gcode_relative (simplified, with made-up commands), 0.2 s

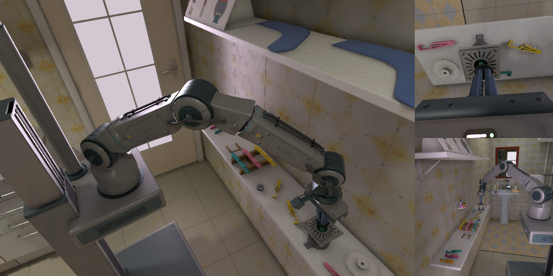R 538 -476 107, 15 -1 -99, 11 99 1, 4. Base. Camera 73 -727 768, 35 73 -59, 86 -50 -10

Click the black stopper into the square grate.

G91 G1 X-2.2 Y-2.4 Z-7.6 A0.0 B0.0 C0.0 S0.0
